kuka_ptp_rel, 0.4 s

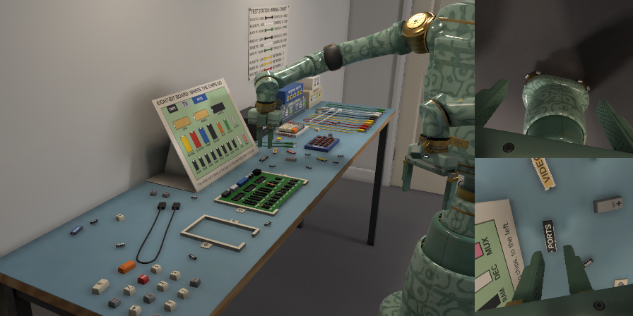R joints 51 65 -56 73 -132 92 -60, 462 -519 62, 0 0 -100, -61 79 0, 25. L joints 86 29 -104 110 100 -90 110, 399 95 95, 1 0 -100, -1 -100 0, 110. Torso joints 344. Base. Camera 1337 757 574, -48 -81 -34, -86 51 0

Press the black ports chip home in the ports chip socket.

R: PTP_REL {A1 -1.49, A2 -0.52, A3 0.80, A4 -2.20, A5 0.73, A6 -1.76, A7 3.41}
L: PTP_REL {A1 0.01, A2 -0.01, A3 -0.01, A4 0.04, A5 -0.01, A6 -0.01, A7 0.06}
